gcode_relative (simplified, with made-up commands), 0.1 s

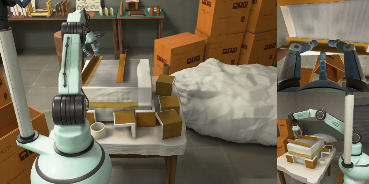R 597 289 236, 12 -19 -97, -98 13 -15, 34, tips 0 -25 147, 22 13 146, -22 13 147. Base. Camera -614 -577 884, 76 36 -54, 42 -91 -1

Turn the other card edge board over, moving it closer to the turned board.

G91 G1 X-8.2 Y9.3 Z-7.2 A2.8 B1.8 C-0.7 S34.4
